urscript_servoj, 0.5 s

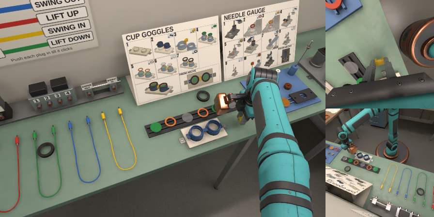R joints 32 0 106 0 73 -111, 559 -306 40, 0 0 -100, -98 18 0, 25. Camera 152 186 821, 56 -21 -80, -30 -95 3
servoj([0.5507, -0.0059, 1.8585, 0.0024, 1.2828, -1.9423])
rq_move(198)

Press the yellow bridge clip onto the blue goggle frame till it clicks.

servoj([0.3854, -0.0924, 1.8842, -0.0015, 1.3459, -1.9269])
rq_move(223)
